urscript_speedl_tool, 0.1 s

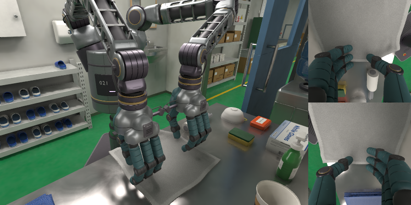R -59 453 465, 1 100 0, 64 0 -77, 50, tips 0 -40 232, 37 38 235, 0 38 234, -37 38 234. L 131 451 622, 0 100 0, -63 -1 78, 50, tips 0 40 231, 37 -38 235, 0 -38 234, -37 -37 235. Camera 493, 0 42 91, 100 -1 0

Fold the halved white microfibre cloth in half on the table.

speedl(in_tool([-0.002, -0.003, 0.018, 0.00, 0.00, 0.00]), a=5) # right
rq_move(192) # right
set_thumb([0.000, 0.000, 0.000]) # right
set_index([0.000, 0.000, 0.000]) # right
set_middle([0.000, 0.000, 0.000]) # right
set_ring([0.000, 0.000, 0.000]) # right
speedl(in_tool([-0.002, -0.001, 0.013, 0.00, 0.00, 0.00]), a=5) # left
rq_move(192) # left
set_thumb([0.000, 0.000, 0.000]) # left
set_index([0.000, 0.000, 0.000]) # left
set_middle([0.000, 0.000, 0.000]) # left
set_ring([0.000, 0.000, 0.000]) # left
